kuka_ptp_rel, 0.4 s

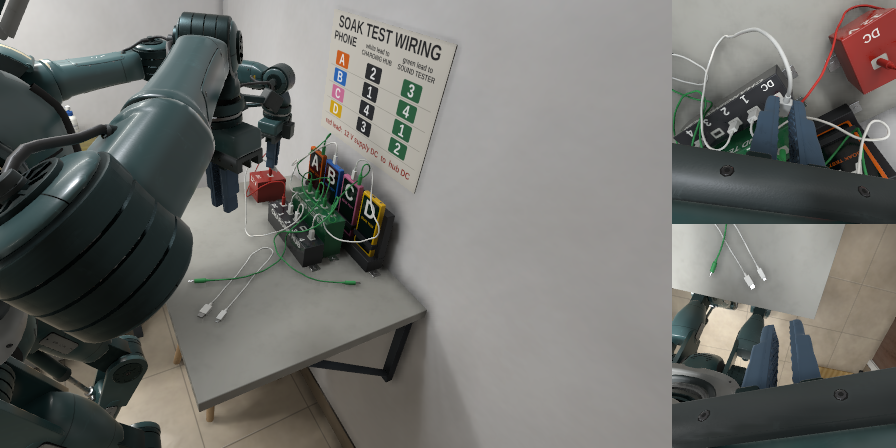R joints 136 58 -103 124 -59 96 -142, 331 -217 311, 6 3 -100, 44 -90 0, 13. L joints 98 23 -95 68 -83 94 0, 563 145 178, -3 3 -100, 70 71 0, 11. Torso joints 411. Base. Camera 192 -689 606, 49 68 -55, 85 -51 14

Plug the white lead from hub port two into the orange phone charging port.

R: PTP_REL {A1 0.01, A2 -0.06, A3 0.01, A4 0.00, A5 0.02, A6 -0.01, A7 0.05}
L: PTP_REL {A1 2.42, A2 -10.51, A3 -3.02, A4 -15.52, A5 -4.50, A6 7.21, A7 -39.24}
L: GRIP(0.1)
